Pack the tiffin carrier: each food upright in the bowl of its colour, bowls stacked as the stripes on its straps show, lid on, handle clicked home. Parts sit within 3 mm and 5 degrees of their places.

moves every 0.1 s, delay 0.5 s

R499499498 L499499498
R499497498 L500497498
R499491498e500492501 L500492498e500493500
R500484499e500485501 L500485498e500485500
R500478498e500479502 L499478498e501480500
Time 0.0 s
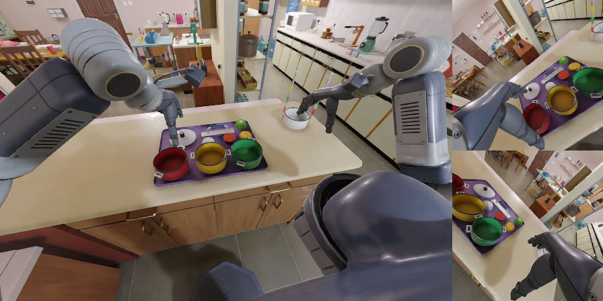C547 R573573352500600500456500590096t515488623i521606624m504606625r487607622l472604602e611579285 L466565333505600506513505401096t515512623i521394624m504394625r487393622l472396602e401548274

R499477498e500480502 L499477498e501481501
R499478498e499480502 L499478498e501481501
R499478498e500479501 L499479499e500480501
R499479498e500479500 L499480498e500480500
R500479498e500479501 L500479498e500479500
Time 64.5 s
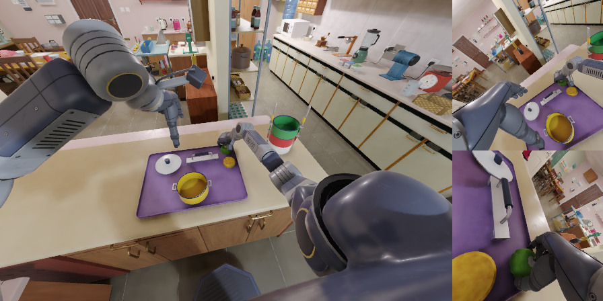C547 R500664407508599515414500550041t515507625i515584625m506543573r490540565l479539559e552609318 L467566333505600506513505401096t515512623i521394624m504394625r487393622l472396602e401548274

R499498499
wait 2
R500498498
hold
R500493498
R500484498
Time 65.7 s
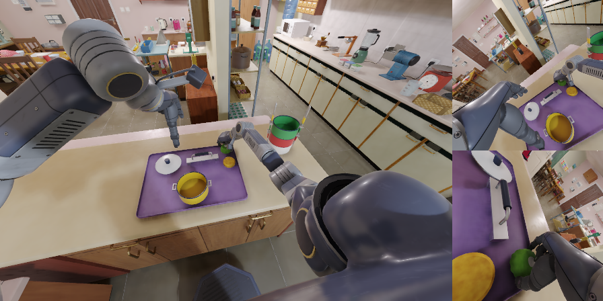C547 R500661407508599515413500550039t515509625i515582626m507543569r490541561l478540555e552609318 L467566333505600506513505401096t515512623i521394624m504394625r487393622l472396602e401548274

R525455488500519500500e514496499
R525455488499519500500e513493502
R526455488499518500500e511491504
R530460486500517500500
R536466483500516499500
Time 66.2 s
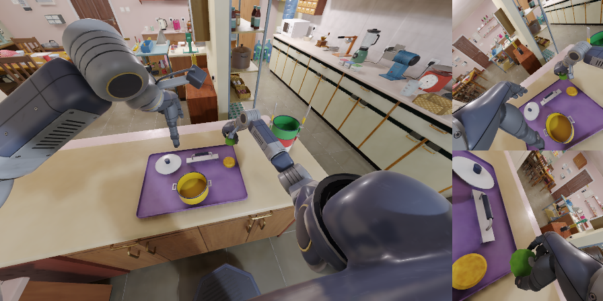C547 R510638403512598513428500569039t515509625i515582626m507543569r490541561l478540555e560610315 L467566333505600506513505401096t515512623i521394624m504394625r487393622l472396602e401548274

R541475480499514499500
R545485478499511500500
R548493477499509500500
R549497476500508499500
R548499476500507499500e517508477
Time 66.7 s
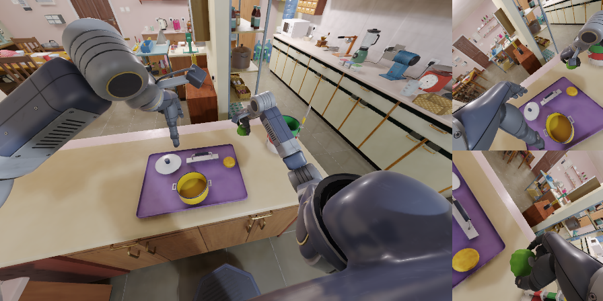C547 R526616395515598509454499589038t515509625i516582626m507543568r490541561l478540555e568607314 L466566333505600506513505401096t515512623i521394624m504394625r487393622l472396602e401548274

R547500477499507500500e516507477
R547500482499507500500e513505481
R548500490500507500500e512502486
R543500508500506499500t501504500i499496500
R532501529500504499500
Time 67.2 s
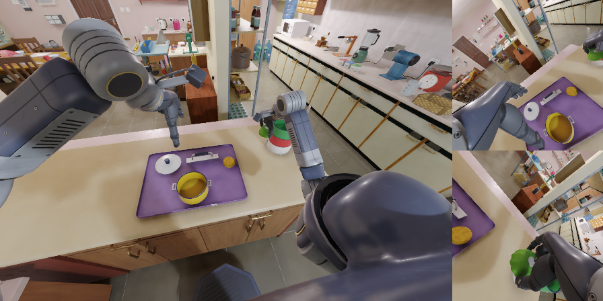C547 R552612383516598506471499596038t515509625i516581626m507543568r490541561l478540555e577612303 L466566333505600506513505401096t515512623i521394624m504394625r487393622l472396602e401548274

R520502544
R511502550
R507501550
R506501548
R505501539
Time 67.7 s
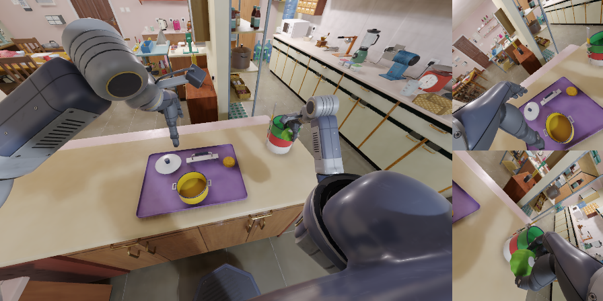C547 R576613385517599503482500598038t516510625i515581626m507543568r490541561l478540555e582611300 L466565333505600506513505401096t515512623i521394624m504394625r487393622l472396602e401548275

R503500527
R501499516
R499498506501500500500
Rt499504500i501496500
hold
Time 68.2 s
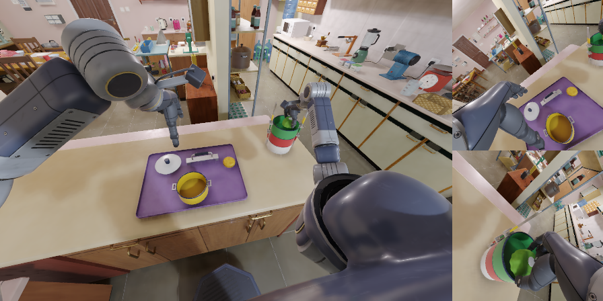C547 R581615410517599502482501598037t516510625i515581626m507543568r490541561l478540555e581597314 L466566333505600506513505401096t515512623i521394624m504394625r487393622l472396602e401548274

hold
hold
R499506500
R499515501
R499522500e498506497
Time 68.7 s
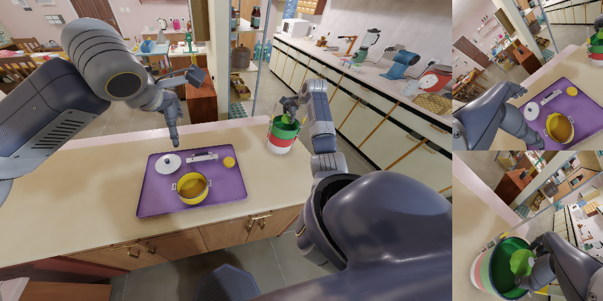C547 R582615415517599503482500598037t515510625i515580626m507543568r490541561l478540555e579594317 L466565333505600506513505401096t515512623i521394624m504394625r487393622l472396602e401548274

R499525499t500505499i500496499e498508496
R500525498e497509496
R499522498
R499515498
R499510498t500503500
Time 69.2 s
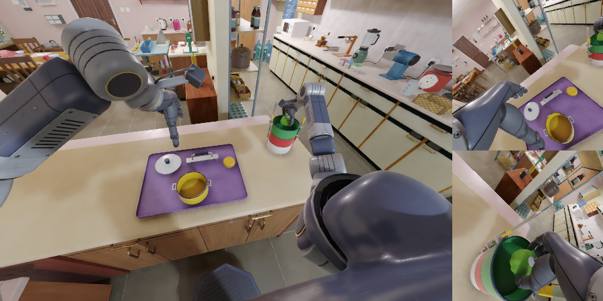C547 R582621416517599503482500598037t515510625i515580626m507543568r490541561l478540555e579596316 L466566333505600506513505401096t515512623i521394624m504394625r487393622l472396602e401548274

R499505498t500501500i500499500
Rt500499500i500501500
Rt500498500i500503500
Rt500497500i500504500
Rt500495500i500505500
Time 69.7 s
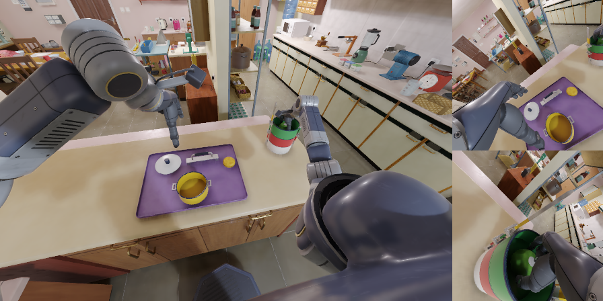C547 R582632416517599503482500598036t515511624i515580625m507543568r490541561l478540555e577601314 L466566333505600506513505401096t515512623i521394624m504394625r487393622l472396602e401548274

Rt500495500i500506500m500500503r500500502l500500502
Rt500497500m500500504r500499503
Rm500500505
Rr500500502l500500502e495501503
Rr500500502e488504504
Rm500500501e484506505
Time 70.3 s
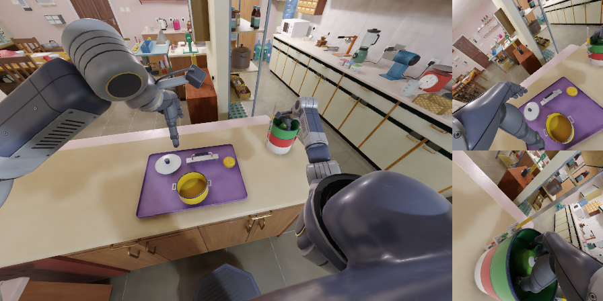C547 R582632416517599503482500598043t515506624i515585625m507543568r490541561l478540555e577601314 L466566333505600506513505401096t515512623i521394624m504394625r487393622l472396602e401548274

Re483506506
Rl501499501e483505506
Re484503506
R500497498e486501506
R500488498e492497506
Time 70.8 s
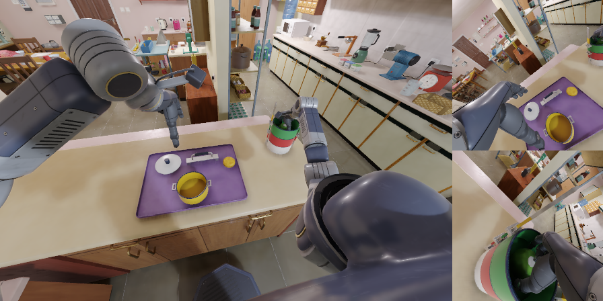C547 R582632416517599503482500598047t515504624i515589625m507543573r490540565l478540558e573603315 L466566333505600506513505401096t515512623i521394624m504394625r487393622l472396602e401548274

R499476498
R499461498
R499454493
R496459477
R491471462
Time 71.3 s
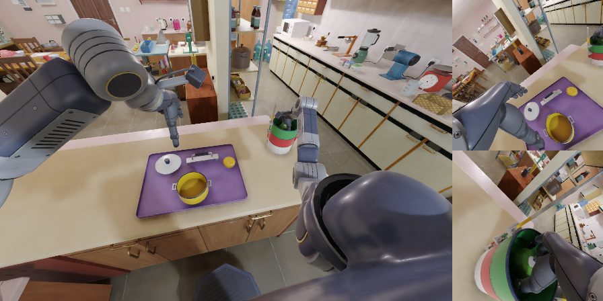C547 R582632416517599503482500598047t515504624i515589625m507543574r490540566l479539559e566605317 L466566333505600506513505401096t515512623i521394624m504394625r487393622l472396602e401548274

R484488454501498500500
R475500453502495499500
R465509458503492499500
R458513464505490499500
R455515468505488498500
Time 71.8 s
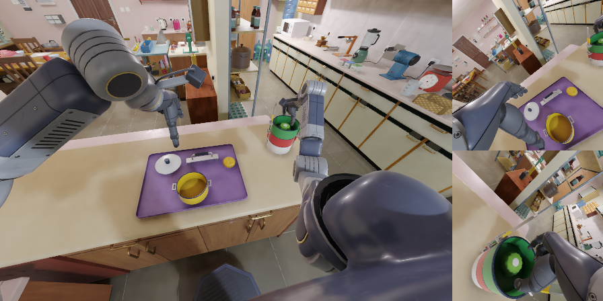C547 R581612410517598503482500598047t515504624i515589625m507543574r490540566l479539559e568603317 L466566333505600506513505401096t515512623i521394624m504394625r487393622l472396602e401548274

R454515469505488498500
R455515469505488499500
R456514468506489499500
R456514468506489499500
R456514468505489498500
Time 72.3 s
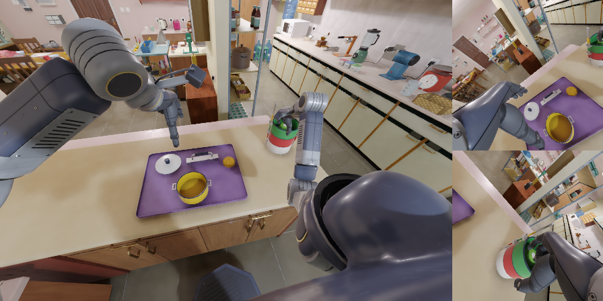C547 R564614389518597513470493595047t515504624i515589625m507543574r490540566l479539559e561621302 L466566333505600506513505401096t515512623i521394624m504394625r487393622l472396602e401548275

R456514469505489498500
R456514469506488499500
R457515469506488499500
R457514469506489498500
R457514469506489498500
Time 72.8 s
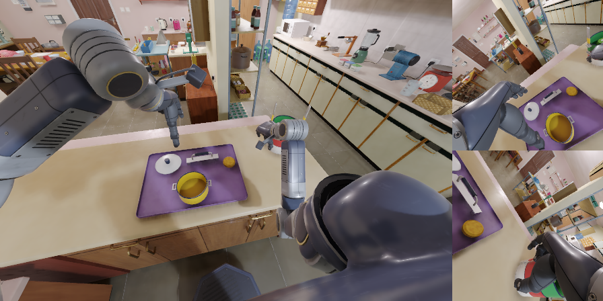C547 R540622373517595527450485585047t515504624i515589625m507543574r490540566l479539559e551632282 L466566333505600506513505401096t515512623i521394624m504394625r487393622l472396602e401548275

R457514469505489498500
R457515469505489499500
R457515469506489499500e496493461
R458514469506489498500
R459514470506489498500
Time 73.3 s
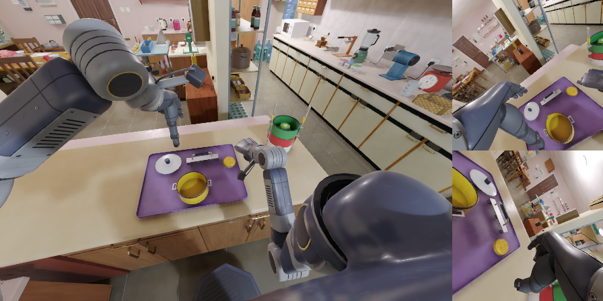C547 R516630358513590541433478571047t515504624i515589625m507543574r490540566l479539559e543635258 L466566333505600506513505401096t515512623i521394624m504394625r487393622l472396602e401548275

R460514471506489499500
R463513473505490499500
R472509480504492499500
R482506487502495500500
R492503493501498500500
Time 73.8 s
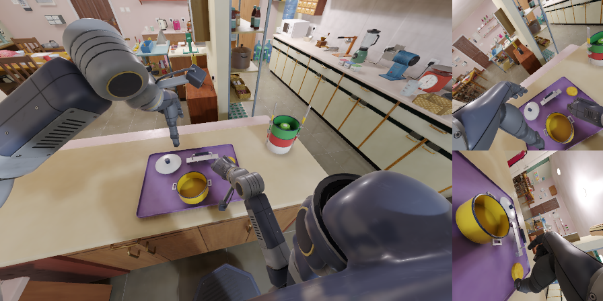C547 R492638342507585552419474553047t515504624i515589625m507543574r490540566l479539559e542631239 L466566333505600506513505401096t515512623i521394624m504394625r487393622l472396602e402548275

hold
hold
hold
hold
hold
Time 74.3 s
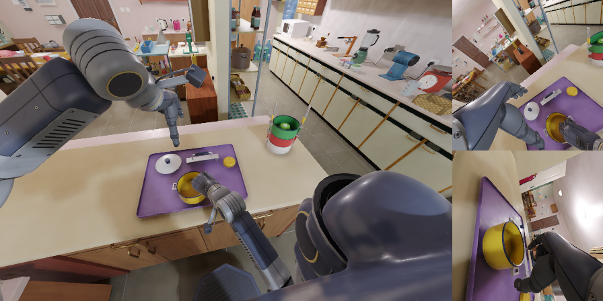C547 R476643332501581559412473539047t515504624i515589625m507543574r490540566l479539559e545629234 L466566333505600506513505401096t515512623i521394624m504394625r487393622l472396602e402548275

R502500500
hold
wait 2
Ri501501500m499500501
Rt500496501i502506501m499502514
Rt500490500i505512500m498512534
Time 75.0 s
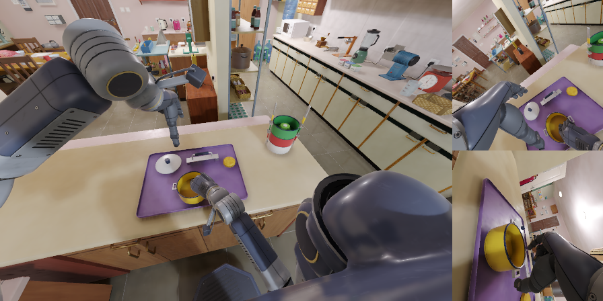C547 R477643332501581559412473539047t515504624i515589625m507543574r490540566l479539559e545629234 L466566333505600506513505401096t515512623i521394624m504394625r487393622l472396602e402548275

Rt500486499i506513499m499542547
Rt500488499i506510499m501555536
Rt500492499i504506499m502549516
Rm502528502
hold
Rt500501500i500499500m500500499
R501502499t500509501i500491501m500488500
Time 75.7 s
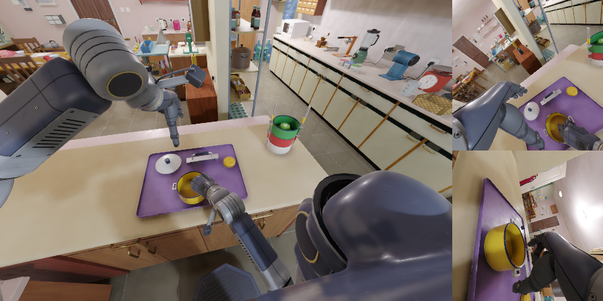C547 R477643332501581559412473539077t515493624i521602625m504567618r490540566l479539559e545629233 L466566333505600506513505401096t515512623i521394624m504394625r487393622l472396602e402548275

R500506499t500516501i500487501m500488500
R500509499t500516501i500486500m500487500
R500510499t500513500i500488500m500488500e498498496
R501509499t500514500i500488500m500488500e497498496
R501509499t500514500i500487500m500488500
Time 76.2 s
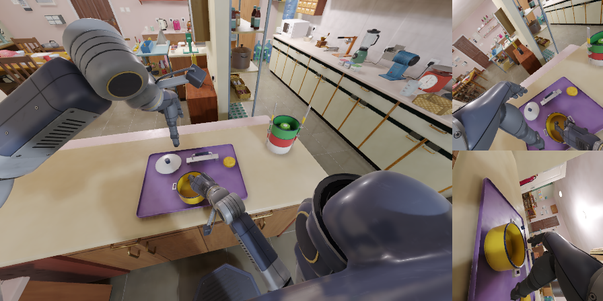C547 R477643332501581559412472539096t515489623i523605625m506604625r490540566l479539559e545629233 L466566333505600506513505401096t515512623i521394624m504394625r487393622l472396602e402548275

R501509499t500512500i500488500m500488500
R500509499t500510500i500488500m500488500
R500510499t500509500i500489500m500489500
R500509499t500500499i500499500m500499500
R500509499t501507499i500496499m500496499r500500499l500500499
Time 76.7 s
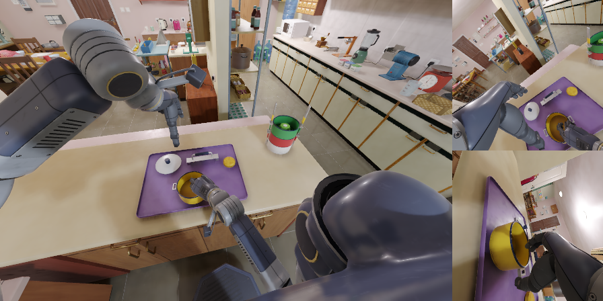C547 R477649332501581559412473538057t515512624i523583625m506583625r490540566l479539559e544628231 L466566333505600506513505401096t515512623i521394624m504394625r487393622l472396602e402548275

R501508499t500505500i500493500m500493500r500500501l500500501
R501505499t500509500i500489500m500489500
Rt500502500i500498500m500499500r500500501l500500501
R500500499t500507499i500498499m500497499r500500498l500500499
Rt500501500i500496500m500496500r500500499l500500499
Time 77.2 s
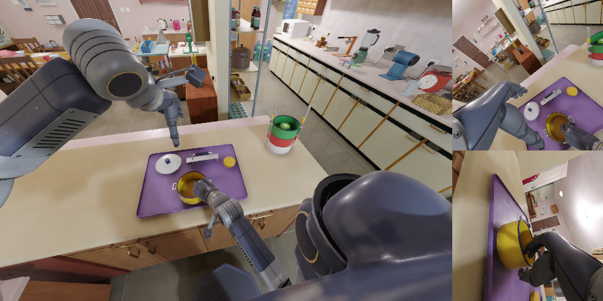C547 R476654332501581559412473539031t515524624i523570625m506570625r490540566l479539559e544628230 L466566333505600506513505401096t515512623i521394624m504394625r487393622l472396602e401548275

R501500499t500502501i500497501m500496501
Rt500501501i500497501m500496501
Rt500503500i500495500m500495500
Rt500505500i500494500m500494500
Rt500505500i500494500m500494500
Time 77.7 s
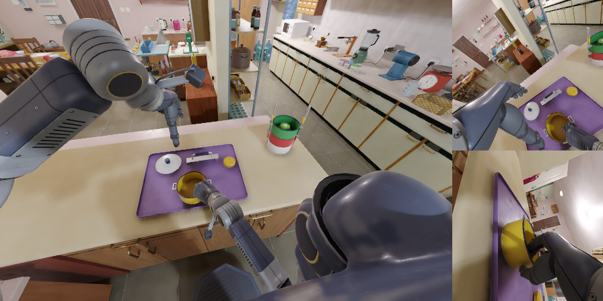C547 R476656332501581559412473539015t515533624i523562625m506562625r490540566l479539559e544628230 L466566333505600506513505401096t515512623i521394624m504394625r487393622l472396602e401548275

Ri500495499m500499499
Rt500506497i499496498m499496497
R501494500t501514494i498494497m499492495r500500497l500500498
R501484500t502520491i498492496m499489494l501500497
R507472504
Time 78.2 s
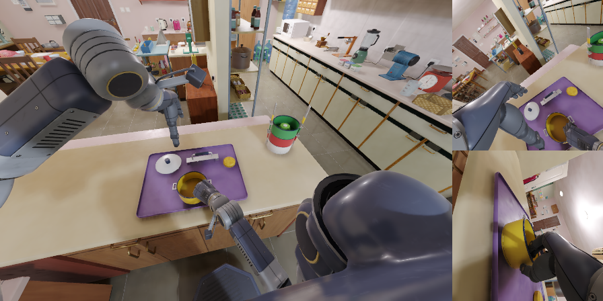C547 R477656332501581559412473538004t515536624i524555626m507555626r490540565l479539559e545628230 L466566333505600506513505401096t515512623i521394624m504394625r487393622l472396602e402548275

R517464509500502501500m499489495r500500497l501501497
R527462515500503501500t504518493m499487493
R533465519500503500500r500500497l500500498
R536467521500503500500r500500497l500500498
R537467522500504500500
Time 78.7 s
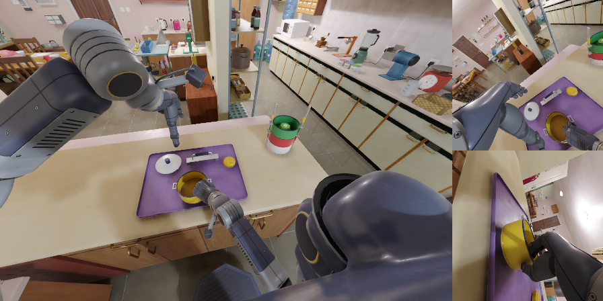C547 R477652332501581559412473538000t514538623i523551624m507555625r490540563l479539557e545628232 L466566333505600506513505401096t515512623i521394624m504394625r487393622l472396602e402548275

R536468522500504500500
R536468521501504500500i498494498m496486493r499501498l500501498
R537467521501504500500
R537467521500504500500
R536468521500503500500t504518493r500502499l500501499
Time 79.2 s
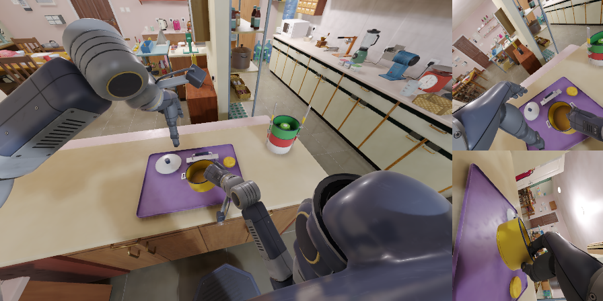C547 R493633342504581559414473543000t515538623i523550624m509555626r491540559l479540554e543632242 L466566333505600506513505401096t515512623i521394624m504394625r487393622l472396602e401548275

R536468521500503500500
R536468521500504500500e516493552
R536468521500504501500
R537468521500504501500
R536467521501504500500t504519493i499495498m496486492
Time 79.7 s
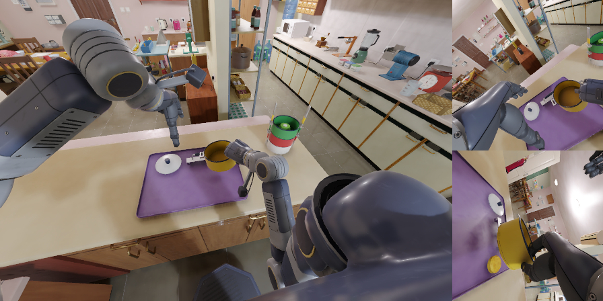C547 R513615354508581559417473549000t515538623i523550625m509555626r490541557l478541551e544635265 L466566333505600506513505401096t515512623i521394624m504394625r487393622l472396602e401548275

R535467521501504500500
R535467521500504500500
R536467521500504500500
R536467520501504500500t505519492m500489494
R537471521501503500500
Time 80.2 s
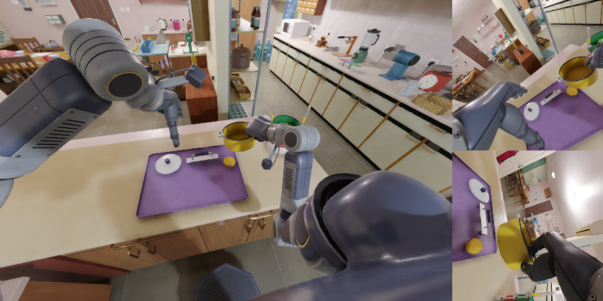C547 R533599366511581558421473554000t515538623i523551625m509554626r490542556l478542551e553628291 L466566333505600506513505401096t515512623i521394624m504394625r487393622l472396602e401548275

R539476523501503500500
R542484524
R543492524501501500500
R544500525501501500500
R543505525
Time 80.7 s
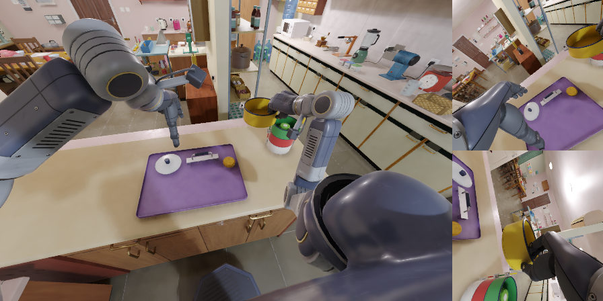C547 R553581379516581557425473560000t515538624i523551625m505553625r490542556l478542551e565614309 L466566333505600506513505401096t515512623i521394624m504394625r487393622l472396602e401548274

R542508524
R540508523
R532506519
R522503512
R512501506
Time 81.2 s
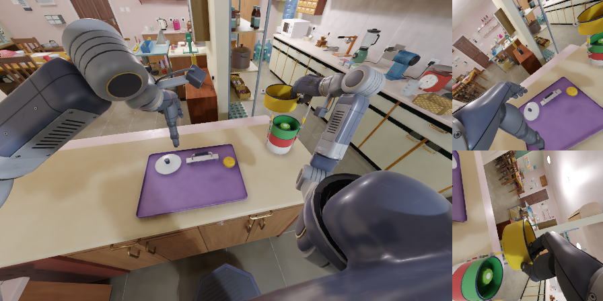C547 R577577393517581556426473562000t515538623i523552625m505553625r490542556l478542551e573604314 L466566333505600506513505401096t515512623i521394624m504394625r487393622l472396602e401548274

hold
Rt503519493i498493497
hold
hold
hold
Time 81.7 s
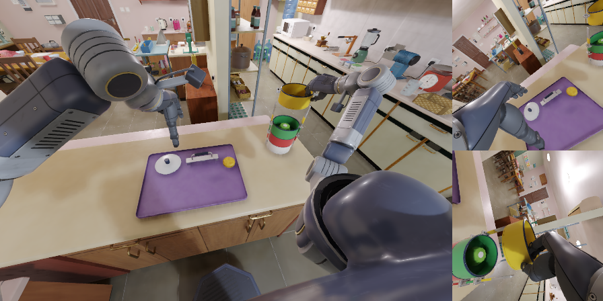C547 R594581404517581556426473562000t515538623i523552625m505553625r490542556l478542551e578598315 L466566333505600506513505401096t515512623i521394624m504394625r487393622l472396602e401548274

hold
hold
R499498497
R498498496
hold
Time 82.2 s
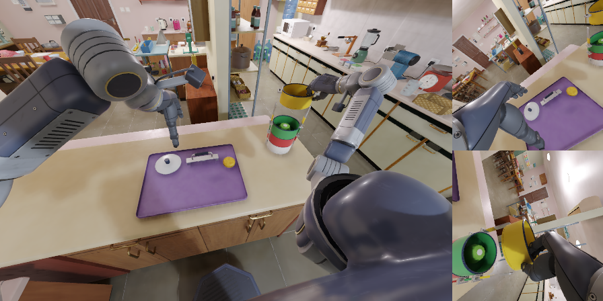C547 R595581404517581556426473562000t515538624i523551625m505553625r490542556l478542551e578598315 L466566333505600506513505401096t515512623i521394624m504394625r487393622l472396602e401548274

hold
R499498498
hold
R500498498501499502500
R500500498501496504500
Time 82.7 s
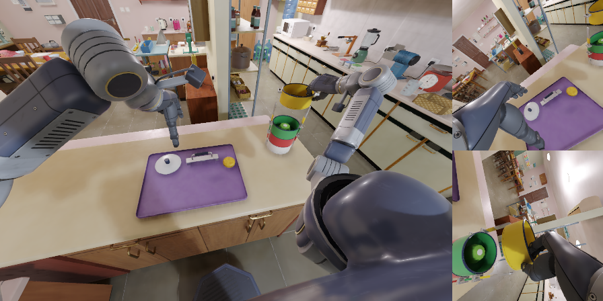C547 R595581404517581556426473562000t515538624i523551625m505553625r490542556l478542551e578598315 L466566333505600506513505401096t515512623i521394624m504394625r487393622l472396602e401548274

R500507498501496504500
R500519498501498502500
R499526497
R499526498
R499522498
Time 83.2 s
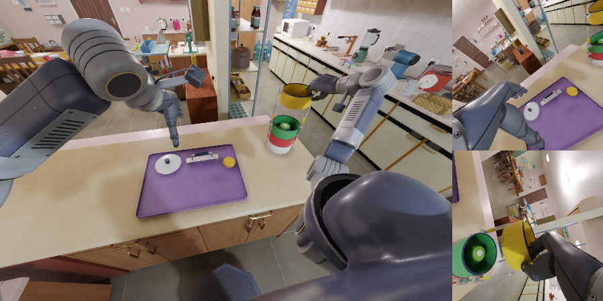C547 R595582404514581557425470560000t515538624i523551625m505553625r490542556l478542551e578598315 L466566333505600506513505401096t515512623i521394624m504394625r487393622l472396602e401548274

R499517498
R499515497
R499519497
R499524498
R499526498
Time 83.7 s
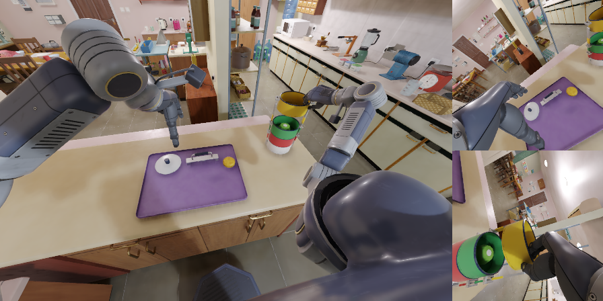C547 R595594404511581558425469558000t515538624i523551625m505553625r490542556l478542551e576605312 L466566333505600506513505401096t515512623i521394624m504394625r487393622l472396602e401548274

R499523498
R499516498
R499509498t501510497i500497499m500494497
R499503498t500501500i500499500m500499500
Rt500499500i500502500m500502500
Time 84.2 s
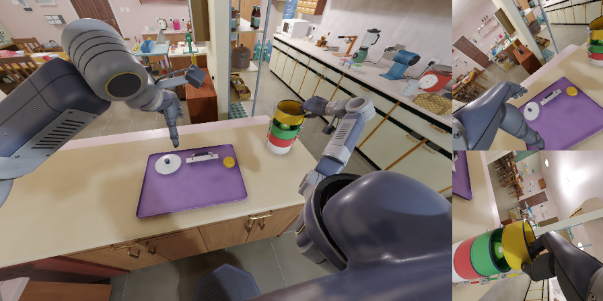C547 R595607404511581558425469558000t515538624i523551625m505553625r490542556l478542551e573611308 L466566333505600506513505401096t515512623i521394624m504394625r487393622l472396602e401548274

R499500498t500498500i500503500m500503500
R500500498t501497500i500504500m500504500
Rt501492500i500510500m500509500r500499502l500499501
Ri500510500r500497503l501497503
Rt500496500m501506500r500498506l501498505
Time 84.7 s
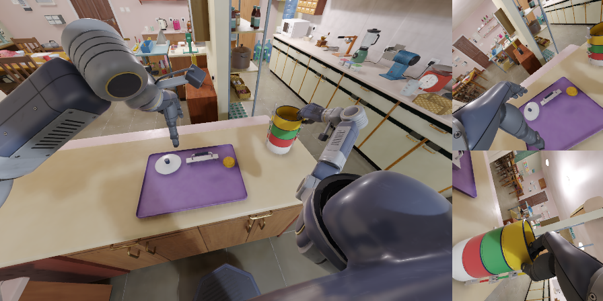C547 R594612404511581558425469558002t514536624i523552625m505555626r490542556l478542551e572613307 L466566333505600506513505401096t515512623i521394624m504394625r487393622l472396602e401548274

R499498498r500499504
R499490498r500500503l500500502
R499479498r500500502l500500502
R498467492r500500502
R497460484r500500502l500500502
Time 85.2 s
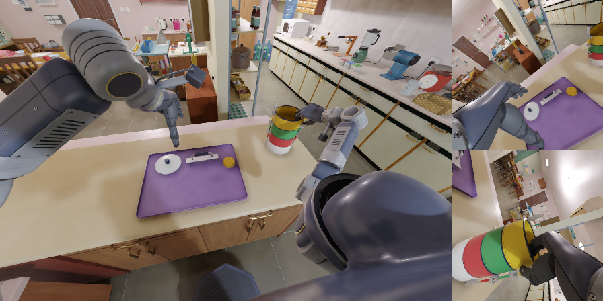C547 R595612404511581558425469558020t515529624i523564625m505564625r490540559l479539554e572613306 L466566333505600506513505401096t515512623i521394624m504394625r487393622l472396602e401548274

R492468470r500500502l500500502e505501495
R486485457499502501500r500500502
R473504461497506502500l501500502
R460516475494511503500
R452524488493514504500
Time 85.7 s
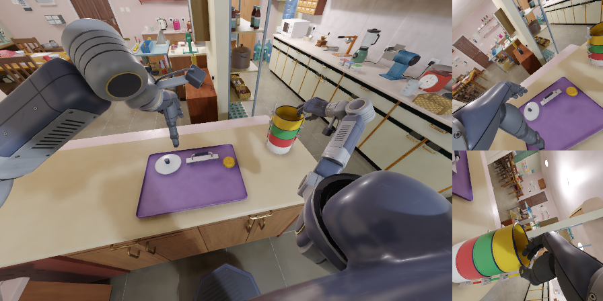C547 R594600401511580558425469558021t515529624i523564625m506565626r490540564l478539557e574609308 L466566333505600506513505401096t515512623i521394624m504394625r487393622l472396602e401548274

R450526495493516504500
R450526497493516504500
R451525497493516504500
R452525496493516504500
R452525495493515504500
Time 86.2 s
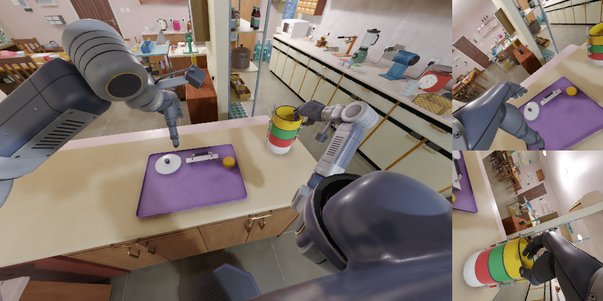C547 R578602386516585550436470571021t515529624i523564625m506565626r490540566l479539560e564622299 L466566333505600506513505401096t515512623i521394624m504394625r487393622l472396602e401548275

R452525496493515504500
R452525497493516504500
R452525497493516504500
R453526497493516504500
R453526497493516504500
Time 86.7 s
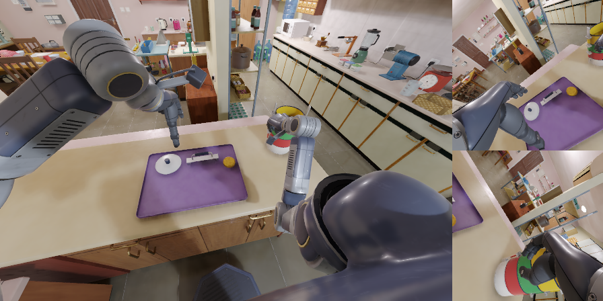C547 R552617384522592532462478590021t515529624i523564625m506565626r490540566l479539560e550629291 L466566333505600506513505401096t515512623i521394624m504394625r487393622l472396602e401548275

R453525497493516504500
R455524496493516504500
R457523496494515504500
R466518497495512503500
R477512498496508502500
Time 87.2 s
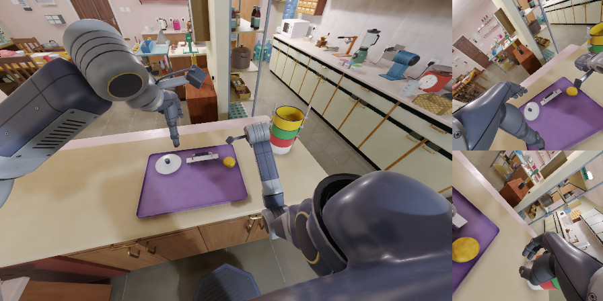C547 R526632383522597513492489599021t515529624i523564625m506565626r490540566l479539560e541629291 L466566333505600506513505401096t515512623i521394624m504394625r487393622l472396602e401548275

R488505499498504502500
R496501499
hold
R501499498
hold
